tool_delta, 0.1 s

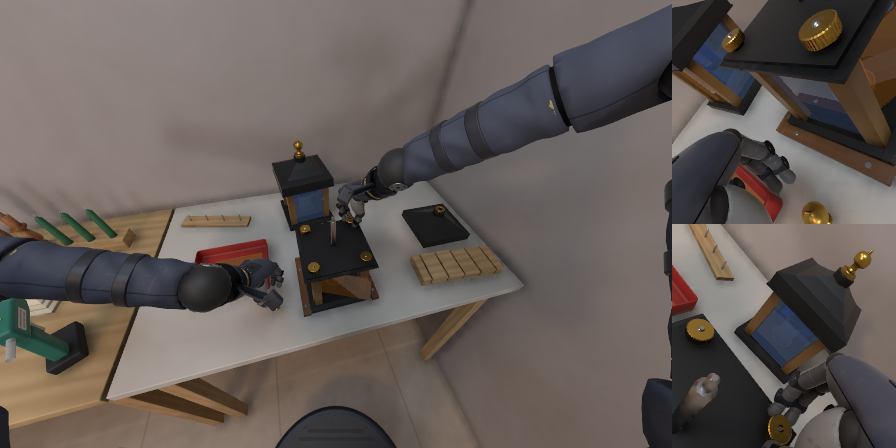R 39 409 430, 0 100 0, -56 0 83, 18, tips 15 30 124, 24 63 126, 6 64 125, -10 42 60, -22 40 54. L -160 513 278, 0 100 0, -26 0 -97, 40, tips 15 -20 124, 24 -74 126, 6 -74 125, -10 -40 66, -22 -39 59. Base. Head 0 45. Camera 590, 0 70 71, 100 0 0

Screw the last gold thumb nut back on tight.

R500500500500500529485t500507498i499494498m500495498r500501498l501501499 L500500500t500500500r500500500l500500500 B500500500 E500500
